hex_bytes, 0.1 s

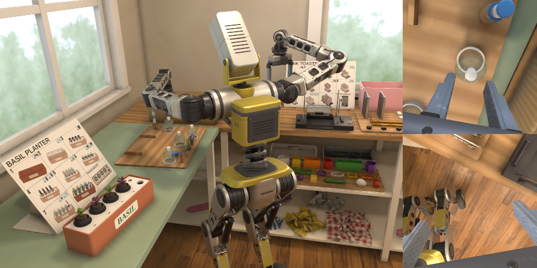R 372 466 1785, 0 100 0, 92 0 39, 110. L -220 644 1866, 0 100 0, 21 0 98, 38. Base. Camera 1583, -2 39 92, 100 6 0

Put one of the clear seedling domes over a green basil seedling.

800800800800800800000800800800800800800A69800800800
